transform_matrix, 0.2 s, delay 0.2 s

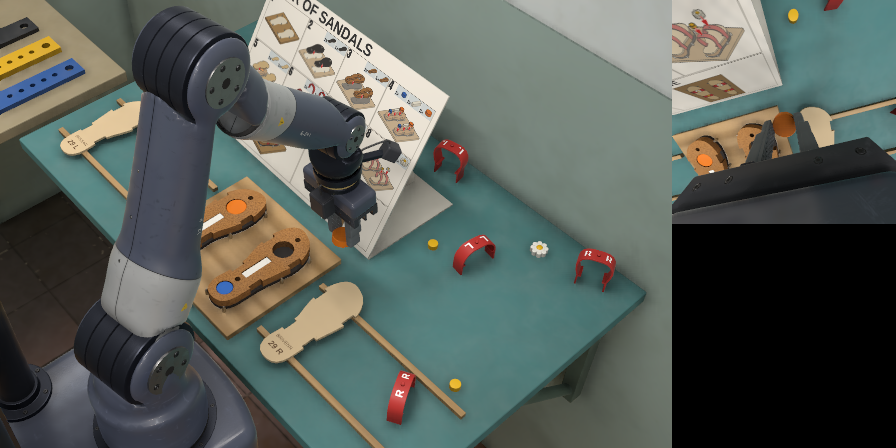R 451 64 99, 9 -1 -100, 1 -100 1, 30. Base. Camera -180 -645 1176, 44 50 -75, 76 -65 0
matrix: 0.996 0.010 0.087 0.451 0.010 -1.000 -0.006 0.064 0.087 0.007 -0.996 0.099; gripper: 0.030
base: 0.000 0.000 0.000

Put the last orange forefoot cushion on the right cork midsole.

matrix: 0.998 0.009 0.060 0.395 0.010 -1.000 -0.003 0.137 0.060 0.004 -0.998 0.066; gripper: 0.025
